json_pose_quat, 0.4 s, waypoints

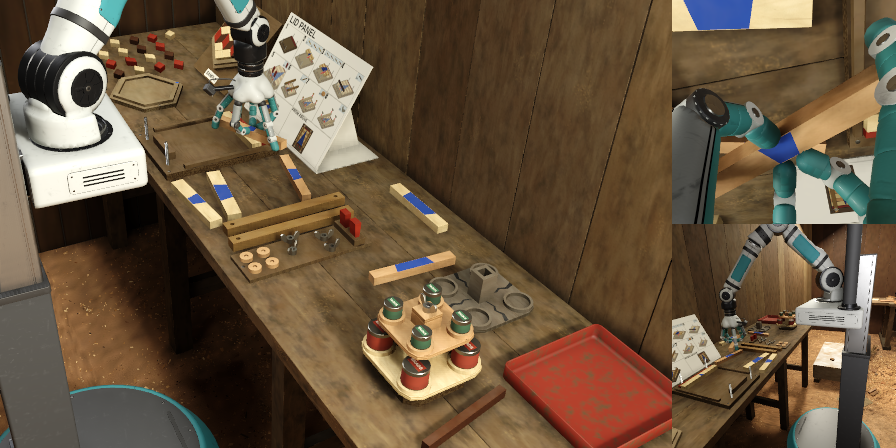R 513 234 935, 0 -1 -100, 89 46 0, 20, tips 0 -18 132, 89 -29 145, 10 15 132, -10 15 133, -95 -31 143. Base. Camera -156 -1343 1827, 42 72 -56, 88 -47 5
{"arm": {"position": [0.513, 0.234, 0.935], "rotation": [0.004, 0.519, 0.855, -0.004], "gripper": 0.020, "thumb": [0.000, -0.018, 0.132], "index": [0.089, -0.029, 0.145], "middle": [0.010, 0.015, 0.132], "ring": [-0.010, 0.015, 0.133], "little": [-0.095, -0.031, 0.143]}, "base": [0.000, 0.000, 0.000]}

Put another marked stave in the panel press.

{"arm": {"position": [0.460, 0.388, 0.937], "rotation": [-0.001, 0.665, 0.747, 0.001], "gripper": 0.005, "thumb": [0.000, -0.012, 0.129], "middle": [0.010, 0.008, 0.128], "ring": [-0.010, 0.007, 0.129], "little": [-0.100, -0.032, 0.140]}}
